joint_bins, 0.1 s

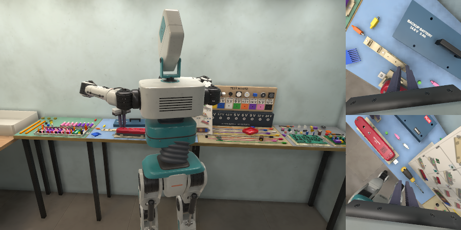R joints 89 18 -81 117 -87 98 -106, 325 -21 169, 0 0 -100, 43 -90 0, 12. L joints 92 44 -112 90 92 -70 74, 499 260 26, 0 -1 -100, 49 -87 0, 17. Torso joints 381. Base. Camera -1049 264 712, 91 -23 -35, -24 -97 2

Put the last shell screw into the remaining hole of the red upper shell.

128 128 128 128 128 128 128 25 128 128 128 128 128 128 128 23 128 128 128 128
